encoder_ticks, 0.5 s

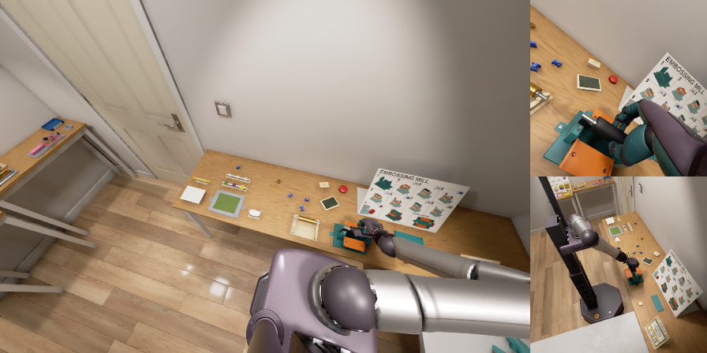R joints 78 77 32 115 -9 -22 -63, 396 -201 941, 0 0 -100, 100 0 0, 23, tips 15 28 124, 24 66 125, 6 67 125, -10 43 56, -22 42 51. Torso joints 948. Base. Camera 9 171 1822, 53 16 -83, 28 -96 0
2931,2924,2417,3355,1940,1796,1326,23,15,28,124,24,66,125,6,67,125,-10,43,56,-22,42,51,948,0,0,2048

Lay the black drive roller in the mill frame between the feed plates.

2936,3008,2405,3299,1893,1793,1320,9,18,57,113,22,51,120,5,54,119,-10,43,56,-21,42,51,948,0,0,2048
